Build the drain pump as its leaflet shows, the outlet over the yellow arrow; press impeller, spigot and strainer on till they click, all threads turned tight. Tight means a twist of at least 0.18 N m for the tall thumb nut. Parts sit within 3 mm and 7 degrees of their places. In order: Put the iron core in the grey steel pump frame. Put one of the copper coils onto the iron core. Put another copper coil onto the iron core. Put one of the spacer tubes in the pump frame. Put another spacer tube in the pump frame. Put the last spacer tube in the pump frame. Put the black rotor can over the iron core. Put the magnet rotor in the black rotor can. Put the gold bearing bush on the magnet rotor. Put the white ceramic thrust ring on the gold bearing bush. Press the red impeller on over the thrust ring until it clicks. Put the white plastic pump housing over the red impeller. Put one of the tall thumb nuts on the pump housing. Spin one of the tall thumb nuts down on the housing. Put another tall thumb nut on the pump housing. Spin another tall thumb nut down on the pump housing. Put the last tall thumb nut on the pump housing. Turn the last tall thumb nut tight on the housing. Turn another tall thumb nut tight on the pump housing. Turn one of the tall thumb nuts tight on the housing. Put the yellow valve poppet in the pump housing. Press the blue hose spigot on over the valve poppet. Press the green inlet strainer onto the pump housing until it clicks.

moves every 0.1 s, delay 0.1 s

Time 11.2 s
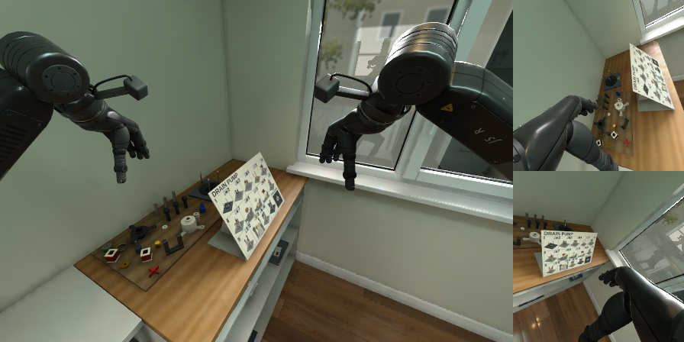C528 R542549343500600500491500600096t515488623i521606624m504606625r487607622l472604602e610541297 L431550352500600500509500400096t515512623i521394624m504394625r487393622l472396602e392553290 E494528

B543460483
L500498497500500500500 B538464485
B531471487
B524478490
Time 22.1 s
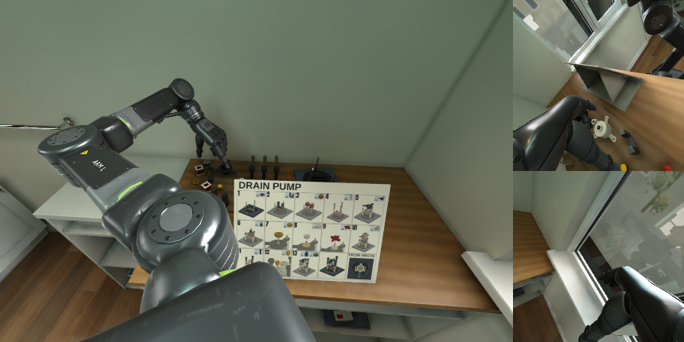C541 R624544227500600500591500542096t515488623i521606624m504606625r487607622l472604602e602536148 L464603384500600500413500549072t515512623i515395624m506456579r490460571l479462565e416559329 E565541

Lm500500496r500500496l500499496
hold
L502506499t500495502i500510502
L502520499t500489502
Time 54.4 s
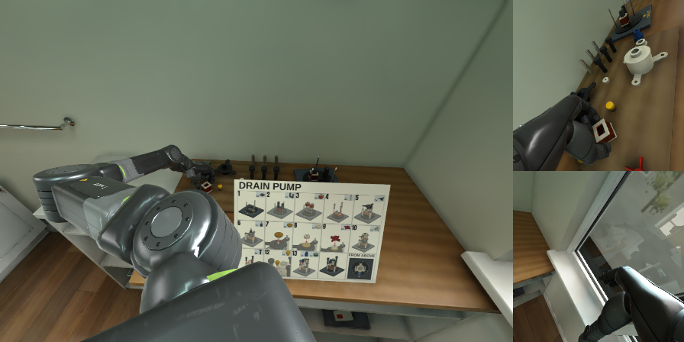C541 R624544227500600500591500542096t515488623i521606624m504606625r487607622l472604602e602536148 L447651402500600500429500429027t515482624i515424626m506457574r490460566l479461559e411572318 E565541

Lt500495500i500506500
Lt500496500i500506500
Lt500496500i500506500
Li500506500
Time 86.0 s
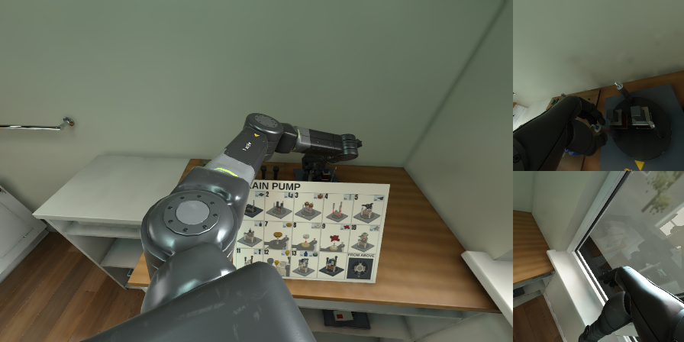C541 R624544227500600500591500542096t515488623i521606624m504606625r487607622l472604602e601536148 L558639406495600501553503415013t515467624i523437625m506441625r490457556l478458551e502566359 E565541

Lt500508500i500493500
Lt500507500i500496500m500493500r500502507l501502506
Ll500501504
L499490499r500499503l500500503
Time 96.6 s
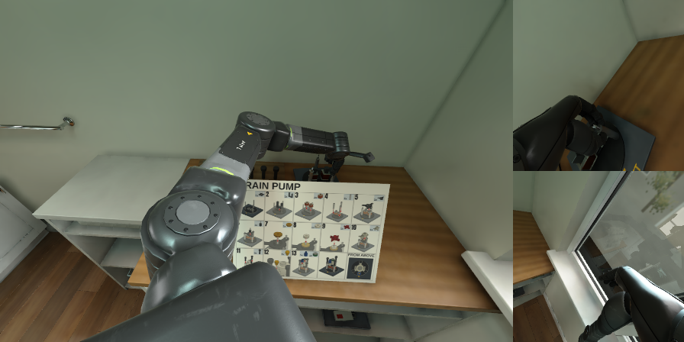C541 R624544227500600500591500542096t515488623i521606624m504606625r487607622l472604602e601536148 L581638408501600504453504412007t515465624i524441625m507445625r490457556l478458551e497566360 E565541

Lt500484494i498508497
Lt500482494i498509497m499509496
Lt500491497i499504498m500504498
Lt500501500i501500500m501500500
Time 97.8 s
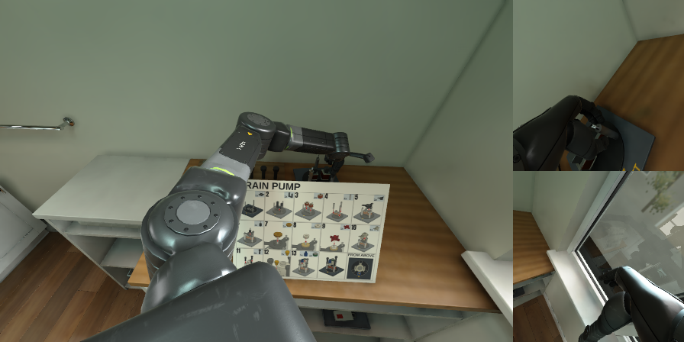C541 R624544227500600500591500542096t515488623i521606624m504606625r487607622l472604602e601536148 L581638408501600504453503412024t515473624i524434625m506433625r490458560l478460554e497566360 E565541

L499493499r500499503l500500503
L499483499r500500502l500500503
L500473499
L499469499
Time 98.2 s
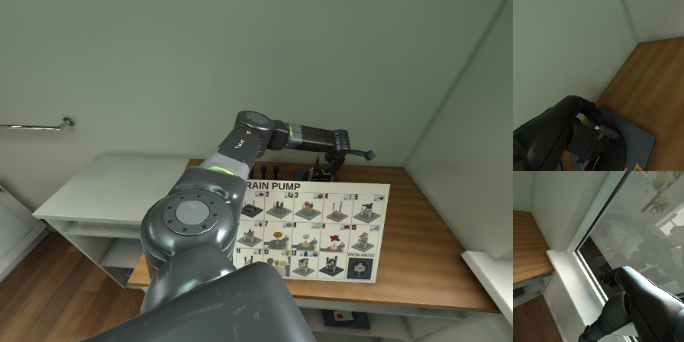C541 R624544227500600500591500542096t515488623i521606624m504606625r487607622l472604602e601536148 L581633408501600504453504412025t515473624i524434625m506433625r490459564l479461558e496564360 E565541

L499475499r500501501l500500501
L499487498
Lr500501501
Lr500500501
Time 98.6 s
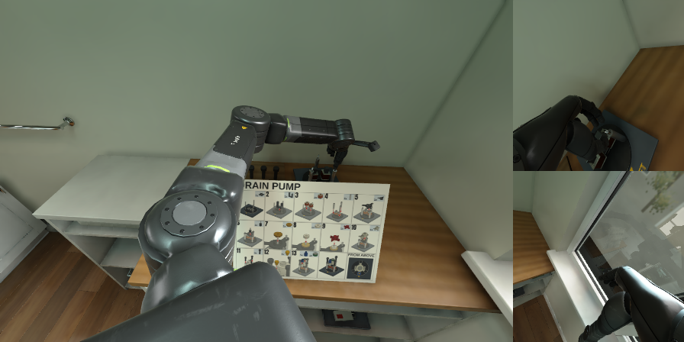C541 R624544227500600500591500542096t515488623i521606624m504606625r487607622l472604602e601536148 L581627408501600504453503412025t515473624i524434625m506433625r490460565l478461559e495562361 E565541

hold
Li500499501
Lt500504501i499494502m499504498
Lt500516503i497481503m499516486
Lt500529501i495470500m499521469
Lt500533498i493469497m500518458
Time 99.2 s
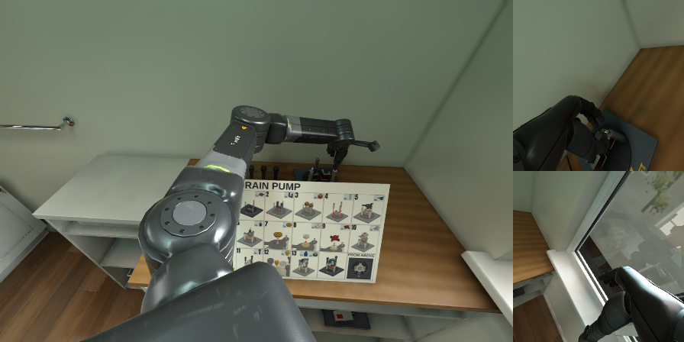C541 R624544227500600500591500542096t515488623i521606624m504606625r487607622l472604602e601536148 L581627408501600504453503412030t515478625i523426627m506439621r490460566l478461559e495562361 E565541

Lt500524497i494479496m501508465
Lt500513497m501502483
Lm501501494
L500498499m500500497
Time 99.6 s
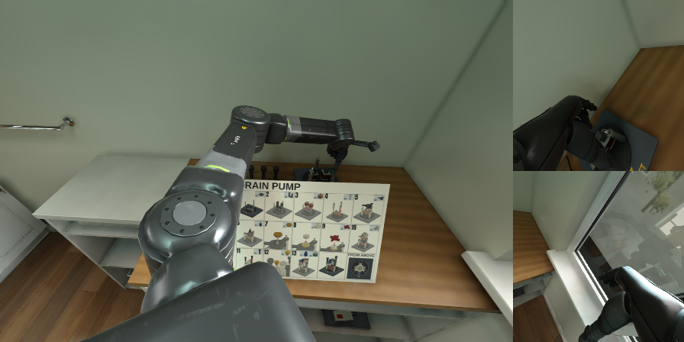C541 R624544227500600500591500542096t515488623i521606624m504606625r487607622l472604602e601536148 L581627408501600504453503412070t515511623i516394624m506457577r490460566l478461559e495562361 E565541

hold
hold
hold
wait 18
L487494501500497500500t500491502i499510502
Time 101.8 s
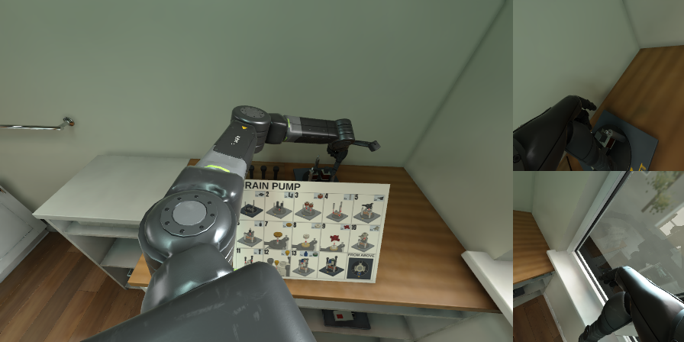C541 R624544227500600500591500542096t515488623i521606624m504606625r487607622l472604602e601536148 L581627408501600504453503412072t515512623i516394624m506457574r490460566l478461559e495562361 E565541

L474491504500495500500t500486502i499515502
L458494507500491500500t500485499i499516497
L449502508500490500500t500489495i500512492e463494503
L443506509500488500500t500491490i500511485
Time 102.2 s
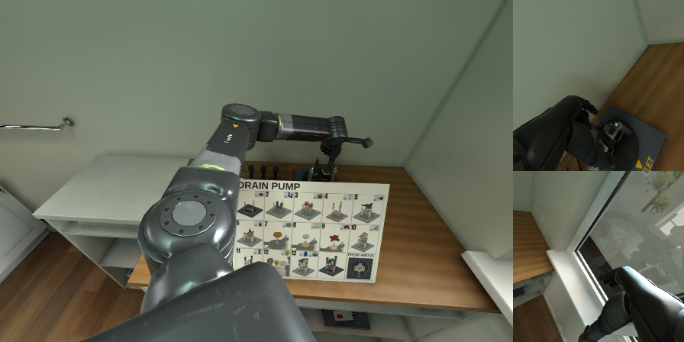C541 R624544227500600500591500542096t515488623i521606624m504606625r487607622l472604602e601536148 L570625410500600504460504408048t515497624i515412624m506457574r490460566l478461559e483560362 E565541

L442507509499488500500t501489484i501510486
L443507509499488500500t501492488i501503492
L444507509499488500500t500495492i501503496
L444505508499488500500t499499500i500501500
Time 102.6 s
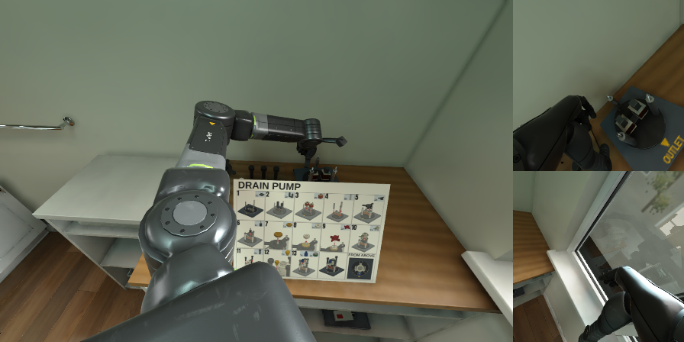C541 R624544227500600500591500542096t515488623i521606624m504606625r487607622l472604602e601536148 L547629414500600503476503403031t516485609i516422609m506457574r490460566l478461559e468559361 E565541

L443506509499488500500t500495500i501505498m500500498r500500499l501500499
L443506509500488500500t500499499i500501499m500499500r500501500l501500500
L443506509500488500500t501495498i501505498m500500499r500500499l500500499
L444506509500488500500t501501498i500498500m500500501r500500501l500500501
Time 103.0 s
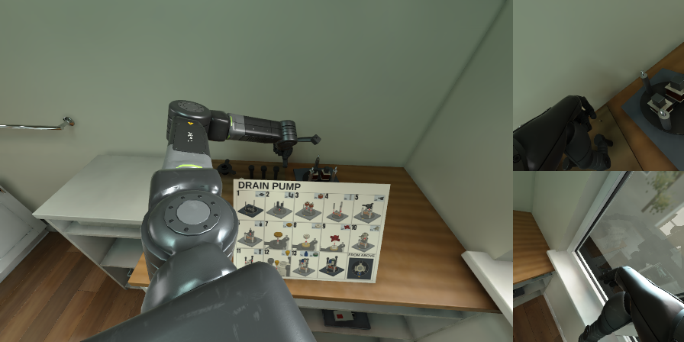C541 R624544227500600500591500542096t515488623i521606624m504606625r487607622l472604602e601536148 L525632418500600502492502400027t516482608i516425607m506456573r490460566l479461559e455557358 E565541

L444506509499488500500t500501499
L443506509499488500500
L443506509499488500500
L443507509500489501500
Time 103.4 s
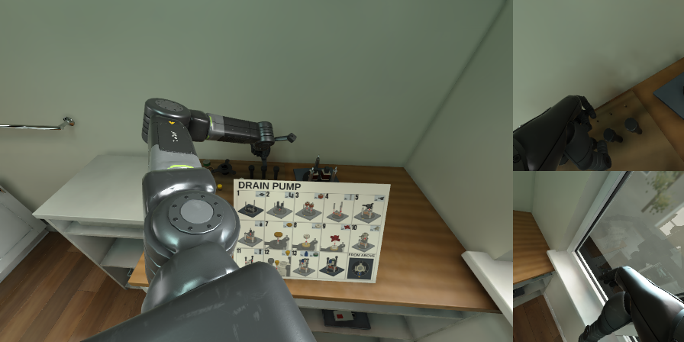C541 R624544227500600500591500542096t515488623i521606624m504606625r487607622l472604602e601536148 L503635422500600501509501400028t516483606i516423607m506457574r490460566l479461560e445554354 E565541

L444507509500488500500e481496490
L445506509500488500500e482498491
L445506509499488500500
L447505509499489500500
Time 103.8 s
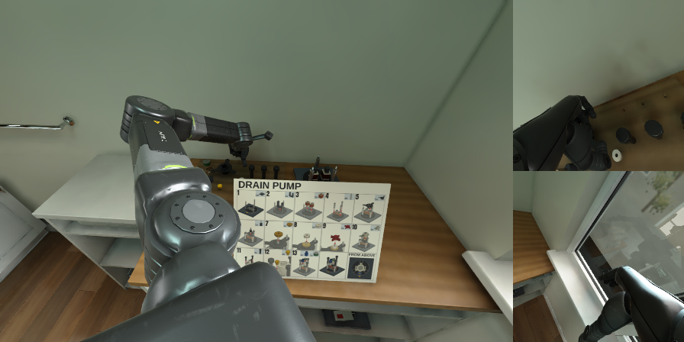C541 R624543227500600500591500542096t515488623i521606624m504606625r487607622l472604602e601535148 L481638426500600501525501403028t516483606i516423607m506457574r490460566l479461560e438553350 E565541

L450508508500490501500
L465513506500493500500
L481518502500496500500
L494514500
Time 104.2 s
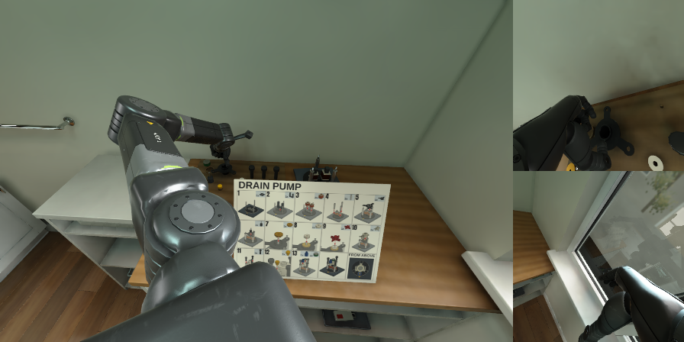C541 R624544227500600500591500542096t515488623i521606624m504606625r487607622l472604602e602536148 L464643429500600500536500407028t516483606i516423607m506457574r490460566l479461560e437552350 E565541

hold
hold
hold
hold
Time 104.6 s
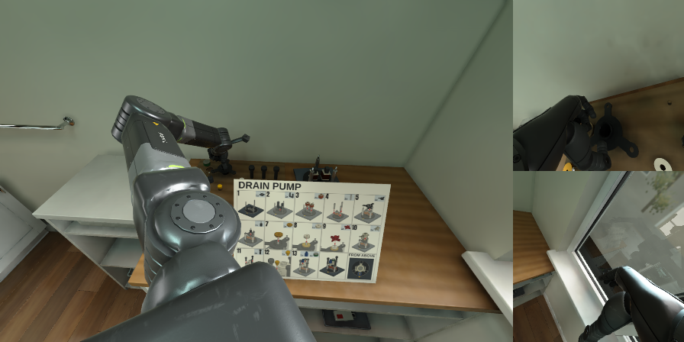C541 R624544227500600500591500542096t515488623i521606624m504606625r487607622l472604602e601536148 L463645429500600500537500407028t516483606i516423607m506457574r490460566l479461560e438553350 E565541

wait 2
L502499500
hold
L501499500
hold
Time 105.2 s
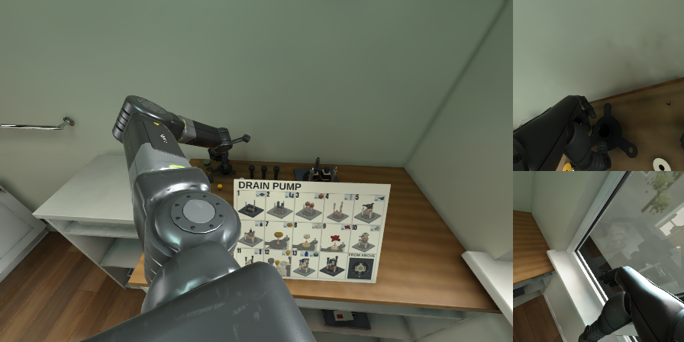C541 R624544227500600500591500542096t515488623i521606624m504606625r487607622l472604602e601536148 L463646430500600500537500407028t516483606i516423607m506457574r490460566l479461560e438553350 E565541

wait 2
L501506499
L501513499
L501515499
L501512499
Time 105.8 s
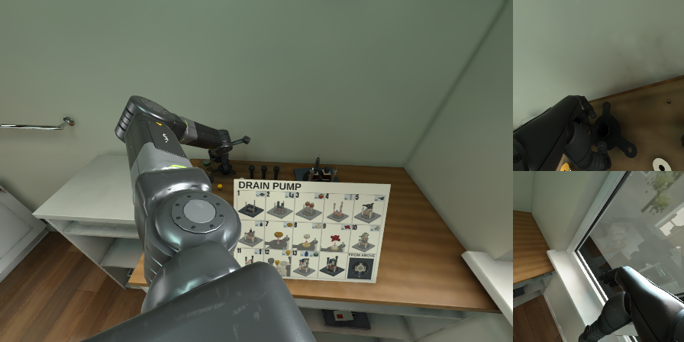C541 R624544227500600500591500542096t515488623i521606624m504606625r487607622l472604602e601536148 L463648430500600500537500407028t516483606i516423607m506457574r490460566l479461560e440553351 E565541

L500506499
hold
hold
hold
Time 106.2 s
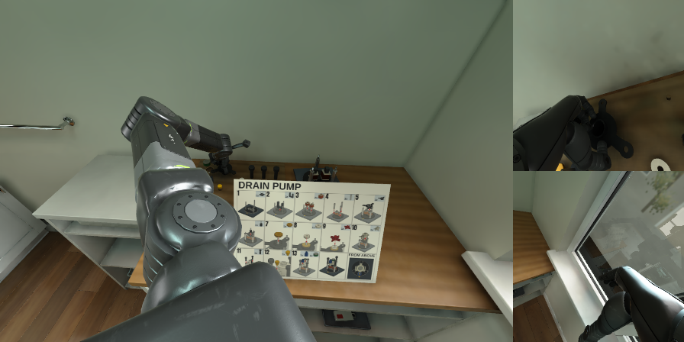C541 R624544227500600500591500542096t515488623i521606624m504606625r487607622l472604602e601536148 L463652430500600500537500407028t516483606i516423607m506457574r490460566l479461560e442554352 E565541

hold
Lt501495500i500504501
hold
Li500505501
Lt500498500i500505500
Li500505500
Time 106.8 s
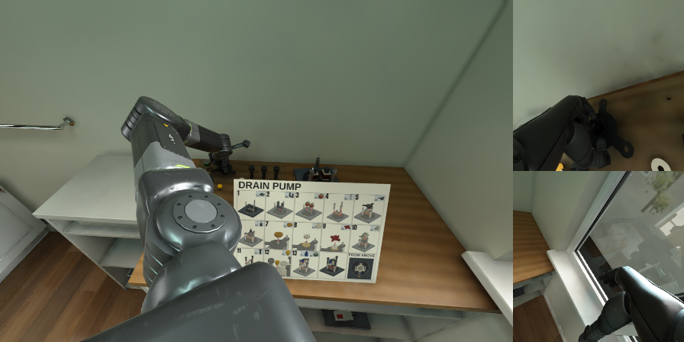C541 R624544227500600500591500542096t515488623i521606624m504606625r487607622l472604602e601536148 L463652430500600500537500407021t517478606i517427608m506457574r490460566l479461560e442554352 E565541

Lt500499500i500505500
Lt501497500i501505500
Lt500499500i500500501
Lt500499499i500501499m500500499r500500499l500500499
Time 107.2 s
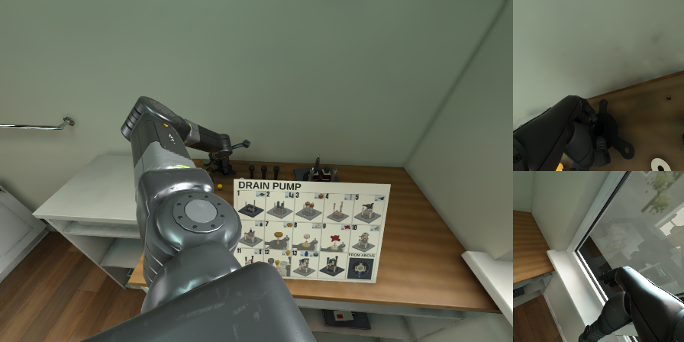C541 R624544227500600500591500542096t515488623i521606624m504606625r487607622l472604602e601536148 L463652430500600500537500407017t517477606i517432607m506457574r490460566l479461559e442554352 E565541

Lt500496498i500504498m500500497r500500497l500500497
Ll501500497
Li501505499m500500497r500500497
Lt500498500i500504500m500500497r500500497l501499498
Lt500499500i500503500m500500497r500500497l500500498
Lm500500497l500500498
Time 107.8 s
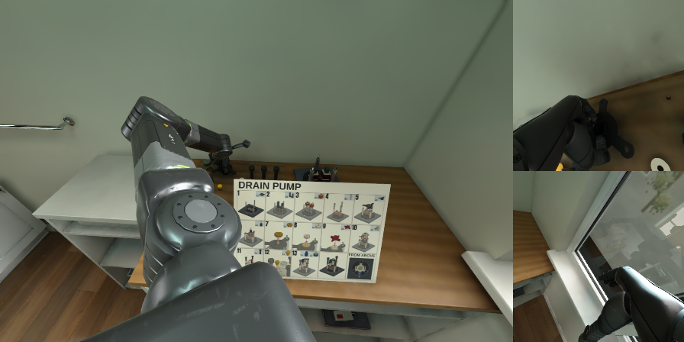C541 R624544227500600500591500542096t515488623i521606624m504606625r487607622l472604602e601536148 L463652430500600500537500407016t517475606i517433608m506456569r490460562l479460556e442554352 E565541

L501497500r500499499l500499499
L501482500
L502465499500499500500
L510454497
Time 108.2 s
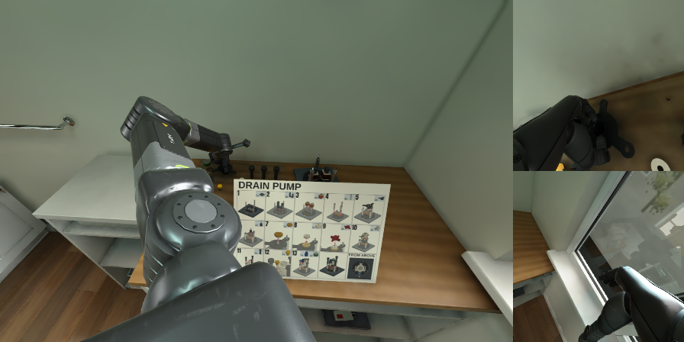C541 R624544227500600500591500542096t515488623i521606624m504606625r487607622l472604602e601536148 L463650430500600500537500407016t517476607i517432608m506456567r490459560l479460554e441554352 E565541

L522454496500499500500
L538467494500499500500
L550482493500498500500t500498499i501504498r499499499
L558492492500498500500i501505498m500499499r499499498l500500499
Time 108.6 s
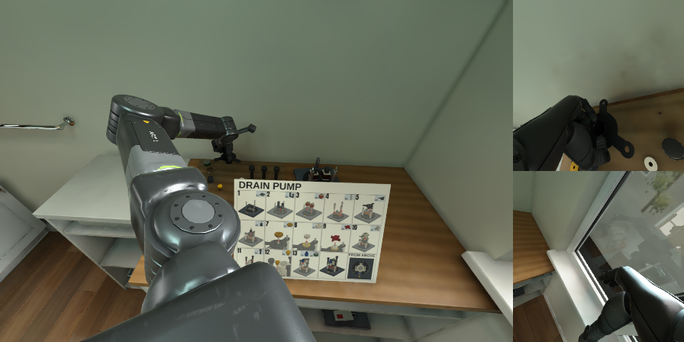C541 R624543227500600500591500542096t515488623i521606624m504606625r487607622l472604602e602536148 L471633429500600500538500408016t517476607i517432608m506456567r490459560l479459554e436551349 E565541

L559494492500498500500t500499499i501503498
L558494491500498500500i500503499m501500500r500500499
L558493491500498500500m500500501r500500501l500501501
L557493491500497500500
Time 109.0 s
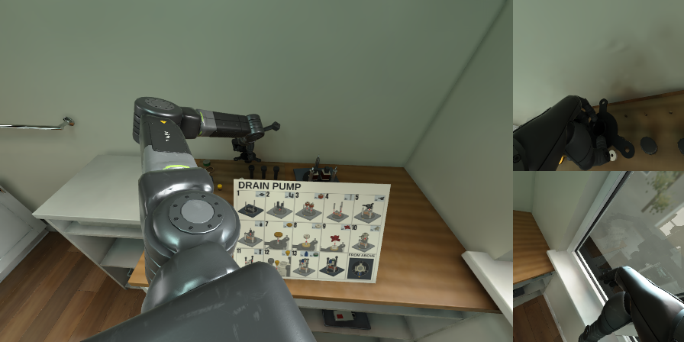C541 R624544227500600500591500542096t515488623i521606624m504606625r487607622l472604602e601536148 L496631425500600500541500409016t517476606i517432608m507456567r490458559l478459553e449555356 E565541

L557493491
L558493490500498500500e544507514
L558493491500498500500e546504511
L558493491500498500500
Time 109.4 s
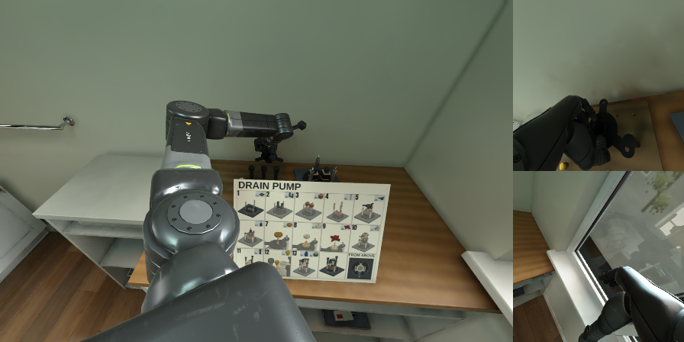C541 R624544227500600500591500542096t515488623i521606624m504606625r487607622l472604602e601536148 L518629422500600500544500410017t517476606i517432608m506456567r490458560l478460555e466558361 E565541

L557493491500498500500
L557493490500498500500
L557493490500498500500
L557493490500498500500
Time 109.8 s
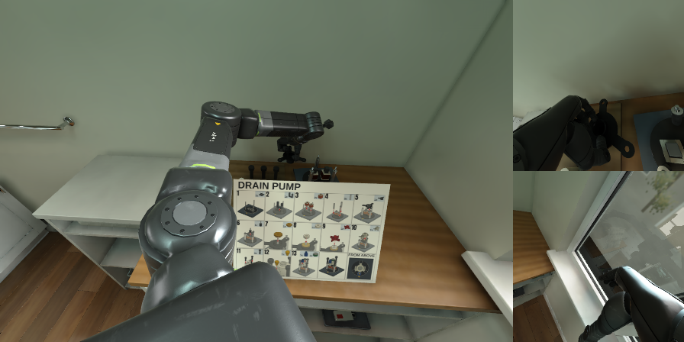C541 R624544227500600500591500542096t515488623i521606624m504606625r487607622l472604602e601536148 L538627419500600500547500411017t517476606i517432608m506456567r490458560l478460555e480560362 E565541

L556493491500497500500
L552494491
L547496492501498500500
L530505494e536503487
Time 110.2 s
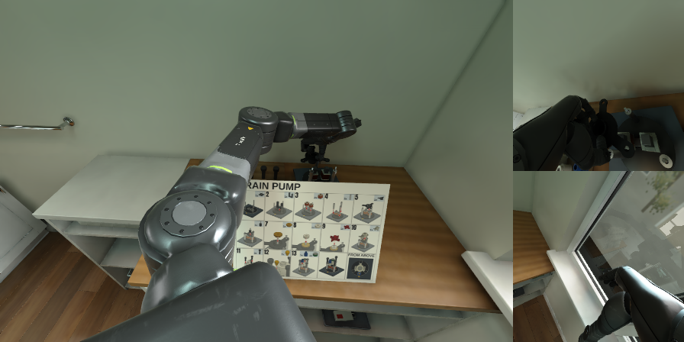C541 R624544227500600500591500542096t515488623i521606624m504606625r487607622l472604602e601536148 L562624415500600499550499413017t517476606i517432608m506456567r490458560l478460555e507563357 E565541

L515513496
L503512499
hold
hold
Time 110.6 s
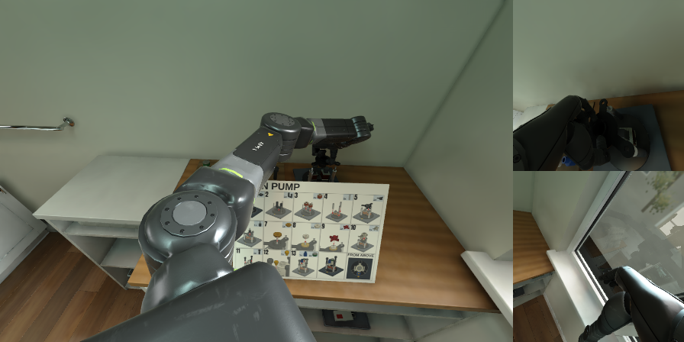C541 R624544227500600500591500542096t515488623i521606624m504606625r487607622l472604602e600536148 L568629414499600500550500414017t517476606i517432608m506456567r490458560l478460555e512565355 E565541

hold
hold
hold
hold
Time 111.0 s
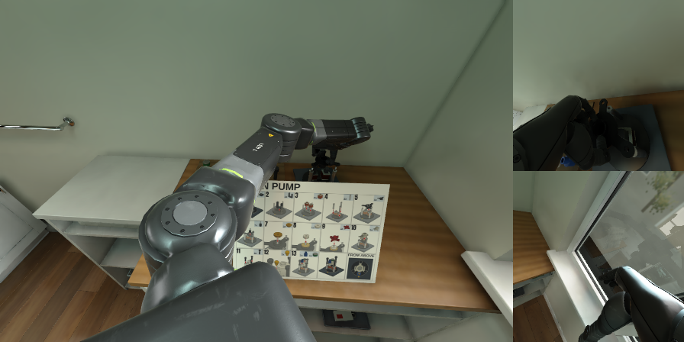C541 R624544227500600500591500542096t515488623i521606624m504606625r487607622l472604602e601536148 L569629414500600500550500414017t517476606i517432608m506456567r490458560l478460555e512565355 E565541

L498497498
hold
hold
hold
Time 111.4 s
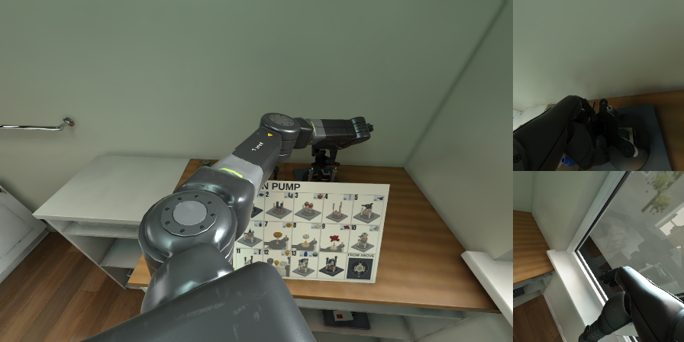C541 R624544227500600500591500542096t515488623i521606624m504606625r487607622l472604602e601536148 L568629414500600500550500414017t517476606i517432608m506456567r490458560l478460555e512564355 E565541

hold
L500500499
L499501499501500500500
L499503499502501499500
L499503499
L499504499
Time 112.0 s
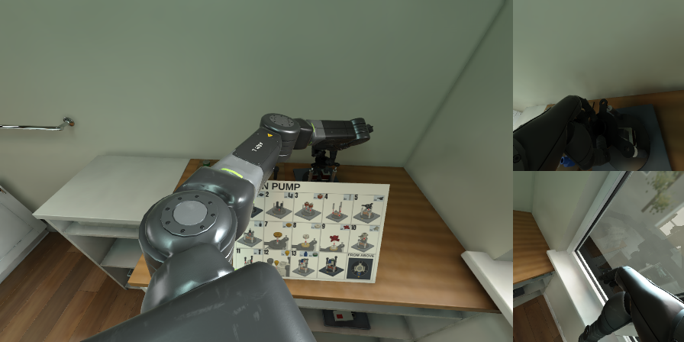C541 R624544227500600500591500542096t515488623i521606624m504606625r487607622l472604602e601536148 L568630414500600502550501413017t517476606i517432608m506456567r490458560l478460555e511565356 E565541

L499504499
L499504498
L499504498
L499504499
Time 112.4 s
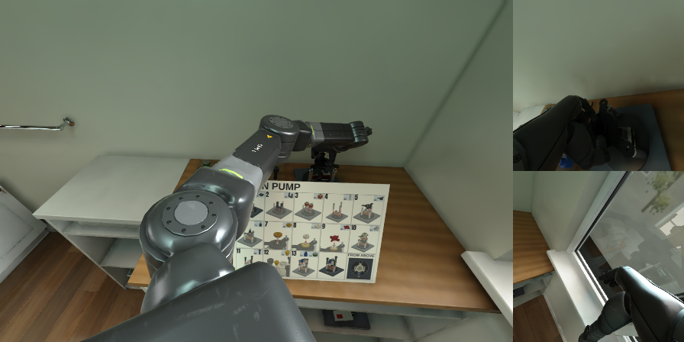C541 R624544227500600500591500542096t515488623i521606624m504606625r487607622l472604602e601536148 L568632414500600502550501413017t517476606i517432608m506456567r490458560l478460555e511566355 E565541

L499504499
L500504499
L500504499
L500504499
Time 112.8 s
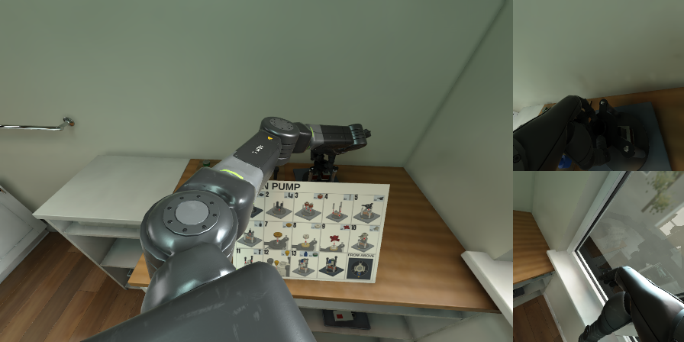C541 R624544227500600500591500542096t515488623i521606624m504606625r487607622l472604602e601536148 L568634414501600502550501413017t517476606i517432608m506456567r490458560l478460555e512567355 E565541

L499504498
L499498499
hold
hold
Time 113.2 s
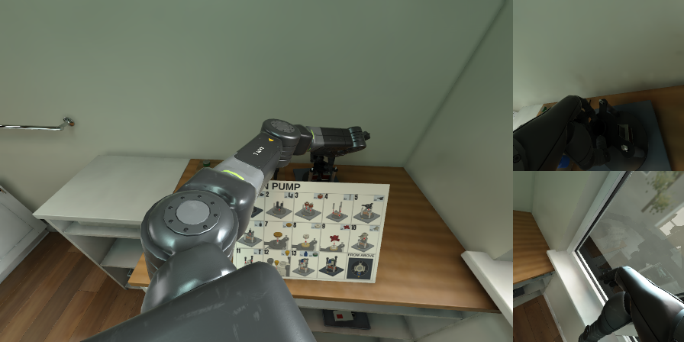C541 R624544227500600500591500542096t515488623i521606624m504606625r487607622l472604602e601536148 L568635414501600502550501413017t517476606i517432608m506456567r490458560l478460555e512567355 E565541

hold
hold
hold
L500498498
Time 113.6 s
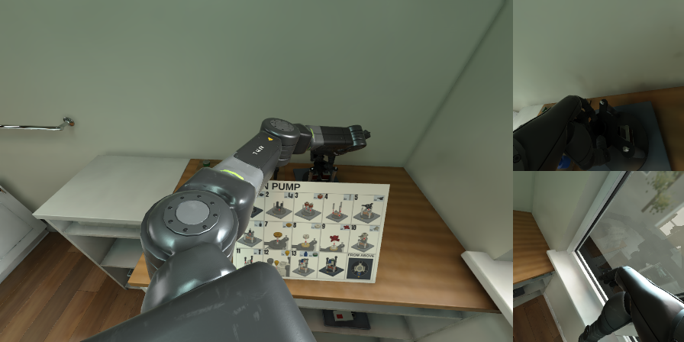C541 R624544227500600500591500542096t515488623i521606624m504606625r487607622l472604602e601536148 L568635414501600502550501413017t517476606i517432608m506456567r490458560l478460555e512568355 E565541

L500497498
L501496498
L500496499
L500498499
